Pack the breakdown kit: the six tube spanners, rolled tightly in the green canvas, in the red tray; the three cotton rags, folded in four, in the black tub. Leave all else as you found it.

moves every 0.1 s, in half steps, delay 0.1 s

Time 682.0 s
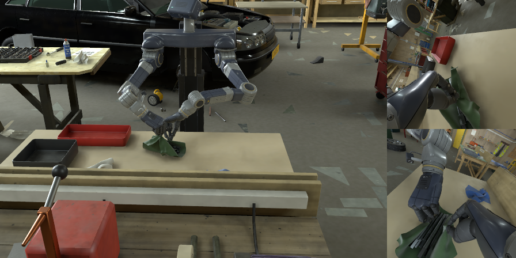C525 R458708665510596528594500467000t515541623i516555624m507545563r489543556l478542551e414676729 L469720679483590461593502464000t513459625i525454624m506448626r490457556l478458551e570678721

R500500503503500500500 L497488494496502502500
R500500503503500500500 L497488494
R500500503504500498500 L498488496497500500500
R500500503 L497488497496500502500
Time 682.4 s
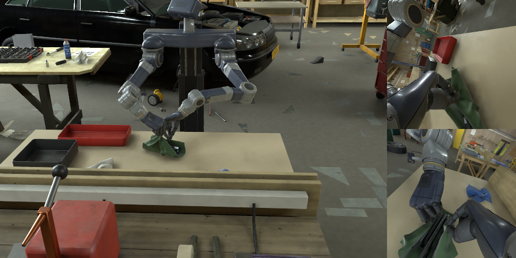C525 R458709665511595531594500467000t515541623i516555624m507545563r489543556l478542551e414675729 L469718677483590459593501463000t513459625i525454624m506448626r490457556l478458551e569677721

R502500504503500500500 L497488497
R502502504 L497488497497500503500
L499492499
R501500501501500499500 L500494500497500500500
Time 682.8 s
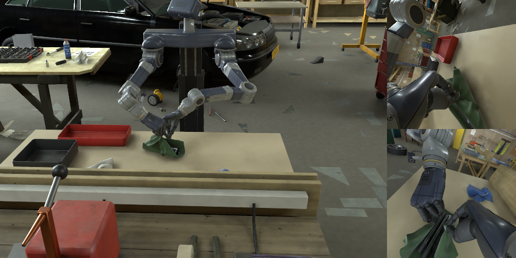C525 R458710665511594532595500467000t515541623i516555624m507545563r489543556l478542551e415675728 L468716676481588457593502463000t513459625i525454624m506448626r490457556l478458551e569677721

hold
hold
hold
hold
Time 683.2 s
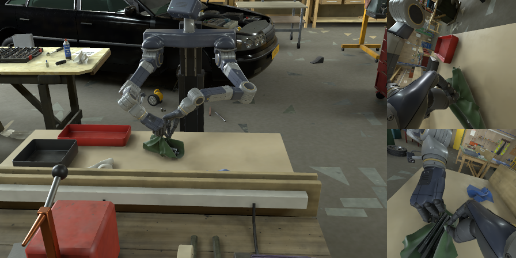C525 R458710665511594533595500467000t515541623i516555624m507545563r489543556l478542551e415675728 L468716676481588457593502463000t513459625i525454624m506448626r490457556l478458551e569676720

hold
hold
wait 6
R500496503497500497500 L501498499503500506500
R497496503495500493500 L501498496506500511500
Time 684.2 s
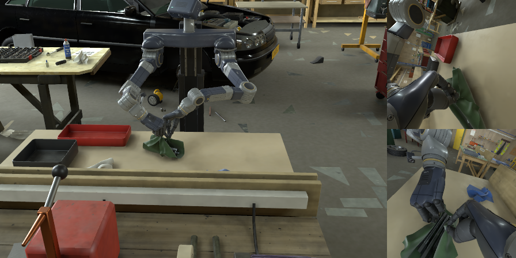C525 R458710665512594532595500467000t515541623i516555624m507545563r489543556l478542551e415675728 L468716676481588457593502463000t513459625i525454624m506448626r490457556l478458551e569677721

R497498503497500489500 L501500493508500515500
R497498503495500487500 L501502490509500517500e500522511
R497498503494500486500 L501502490509500519500e500522511
R497498503495500485500 L502502491511500521500
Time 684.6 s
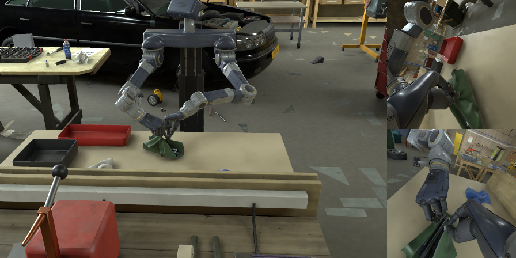C525 R458710664519594529594491467000t515541623i516555624m507545563r489543556l478542551e414678730 L467716674471588463592515464000t513459625i525454624m506448626r490457556l478458551e569682723

R497498503494500486500 L502504491512500519500
R497498503491502486500 L501504490512500519500
R497498503490502488500 L501504490511502518500
R497498503491502489500 L501504490511502518500
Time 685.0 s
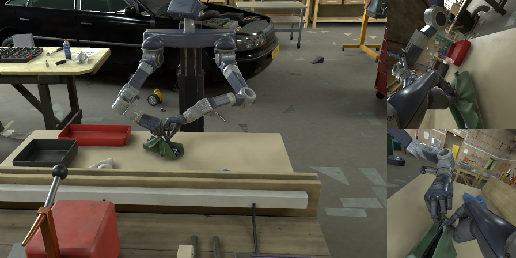C525 R457710664530593524592479467000t515541623i516555624m507545563r489543556l478542551e412682733 L467717671458586471588532466000t513459625i525454624m506448626r490457556l478458551e567688726

R499498504491500489500 L501506490512502519500
R499498504490500488500 L501508490513502518500
R499498504488502489500 L501508490513502518500
R497496506490504491500 L501508490512504517500
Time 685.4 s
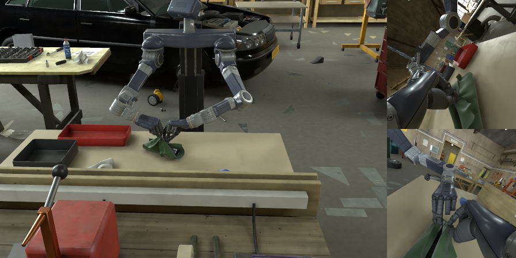C525 R457709664538591516590468469000t515541623i516555624m507545563r489543556l478542551e411686736 L467719669446582480582547468000t513459625i525454624m506448626r490457556l478458551e563692727

R499496507490504493500 L502510491512504517500
R500496506488504495500 L502510491515506516500
R500498506487504496500 L502512491516506515500
R502498507487504496500 L501512490513506515500
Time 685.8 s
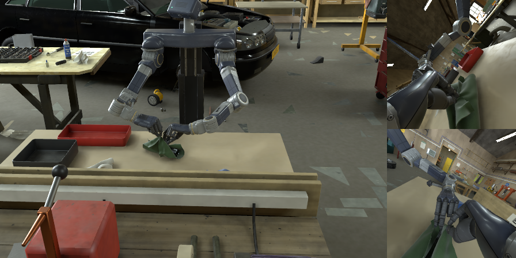C525 R457709664542590507587462469000t515541623i516555624m507545563r489543556l478542551e410691741 L467721667435576491574560471000t513459625i525454624m506448626r490457556l478458551e556692726

R502496510486504498500e490518523 L501512493512506511500
R503496511483506501500 L500512494512506508500
R505496513483508504500 L501512496509506505500
R505496513485508505500 L500510497507504504500
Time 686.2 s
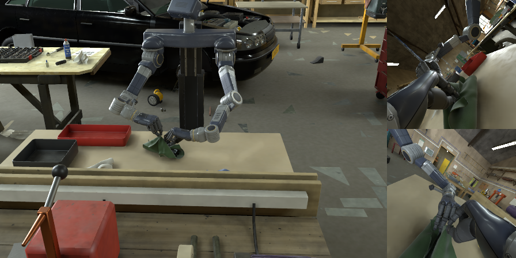C525 R457709666543590495586458470000t515541623i516555624m507545563r489543556l478542551e408696747 L466724665429571501568569474000t513459625i525454624m506448626r490457556l478458551e546687722

R503496511487506505500 L501506501506504503500
R502498507492504503500 L502504504
R502498504
hold
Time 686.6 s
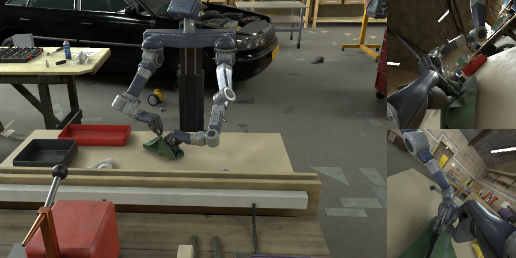C525 R457709667540591486586458470000t515541623i516555624m507545563r489543556l478542551e408699750 L466725665428569505566571475000t513459625i525454624m506448626r490457556l478458551e540683720

hold
hold
hold
hold
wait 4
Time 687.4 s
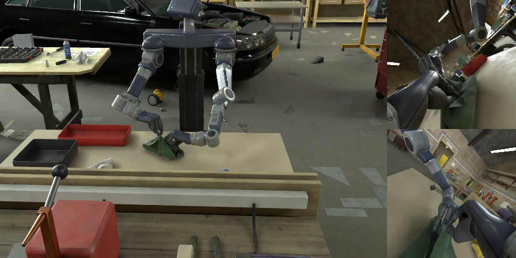C525 R457709667540591486586458470000t515541623i516555624m507545563r489543556l478542551e408699750 L466725665428569505566571474000t513459625i525454624m506448626r490457556l478458551e540683720

hold
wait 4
R505498507497500500500
R506500511496502502500
R506504517494504503500
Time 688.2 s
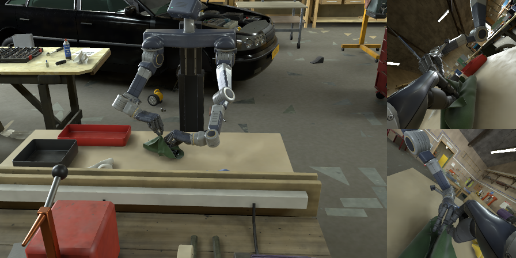C525 R458709667539591484586458470000t515541623i516555624m507545563r489543556l478542551e408701751 L466725665428569505566571474000t513459625i525454624m506448626r490457556l478458551e540683720

R508504518493504502500
R509504519493502502500
R509506519493502502500
R508506518493504502500
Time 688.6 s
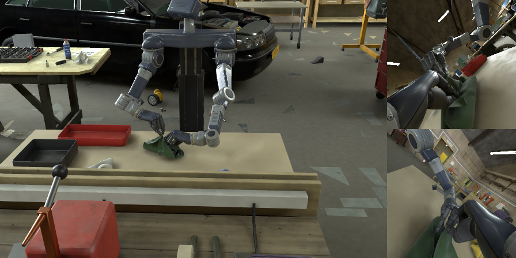C525 R459710671537590478586457471000t515541623i516555624m507545563r489543556l478542551e409705756 L466725665428569505566571474000t513459625i525454624m506448626r490457556l478458551e540683720

R508506518492504503500
R508506518492504503500
R508508518492504503500
R508510518493504502500
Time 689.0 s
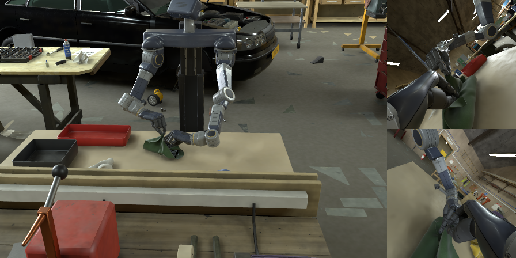C525 R461712674534589471586458470000t515541623i516555624m507545563r489543556l478542551e411709762 L466725665428569505566571474000t513459625i525454624m506448626r490457556l478458551e540683720

R509510517493504502500
R508512515493502505500
R506512514494502503500
R506512514493504502500
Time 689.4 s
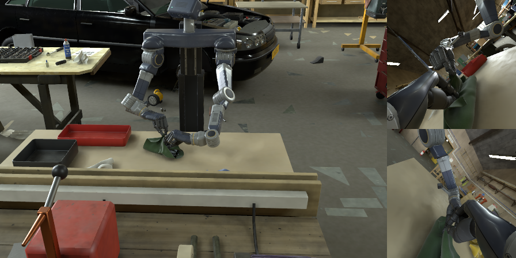C525 R462715677532589466586458470000t515541623i516555624m507545563r489543556l478542551e414713767 L466725665428569505566571474000t513459625i525454624m506448626r490457556l478458551e540683720

R506512514493504502500
R505512513496502502500
R506512511496502502500
R503510508
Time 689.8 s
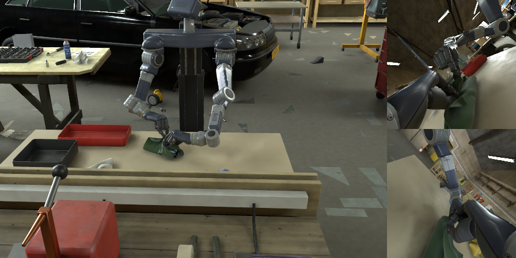C525 R463717679530587462585457470000t515541623i516555624m507545563r489543556l478542551e417716772 L466725665428569505566571474000t513459625i525454624m506448626r490457556l478458551e540683720

R503506506499500501500
R502502504499500501500
hold
hold
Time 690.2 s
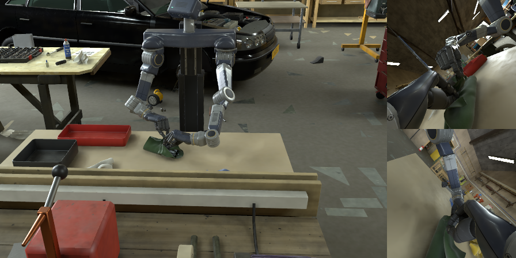C525 R463718680529587461586458470000t515541623i516555624m507545563r489543556l478542551e418716773 L466725665428569505566571474000t513459625i525454624m506448626r490457556l478458551e540683720

hold
hold
hold
R502502504
R503504506
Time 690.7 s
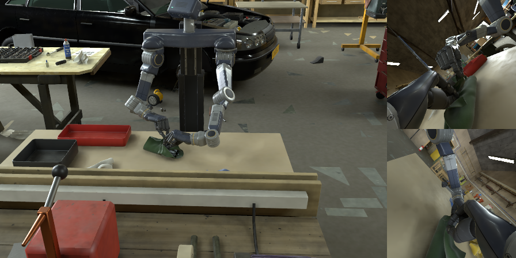C525 R463719680529587461586458470000t515541623i516555624m507545563r489543556l478542551e418716774 L466725665428569505566571474000t513459625i525454624m506448626r490457556l478458551e540683720

R505506510
R505508510
R505510510
R505512510
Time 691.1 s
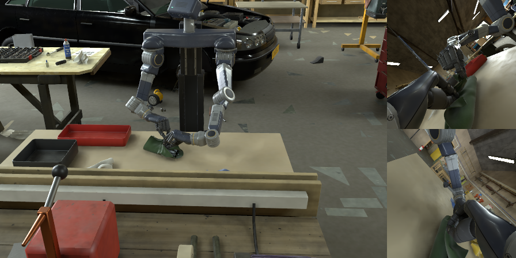C525 R464721681529587461586458470000t515541623i516555624m507545563r489543556l478542551e420717776 L466725665428569505566571474000t513459625i525454624m506448626r490457556l478458551e540683720

R505512510
R503512508
R503512508
R503512506
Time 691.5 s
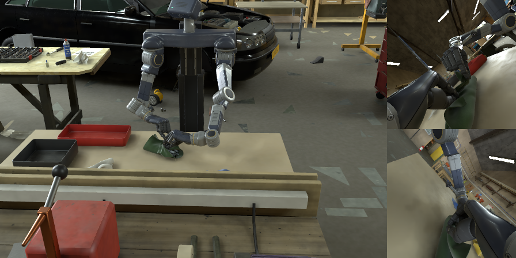C525 R465724683529587461586458470000t515541623i516555624m507545563r489543556l478542551e422719778 L466725665428569505566571474000t513459625i525454624m506448626r490457556l478458551e540683720

R502512504
R502512504
R502508504
R502504504
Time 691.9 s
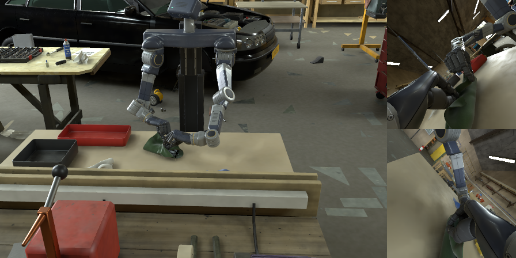C525 R465726683529587461586458470000t515541623i516555624m507545563r489543556l478542551e423719779 L466725665428569505566571474000t513459625i525454624m506448626r490457556l478458551e540683720

R500502503
hold
hold
hold
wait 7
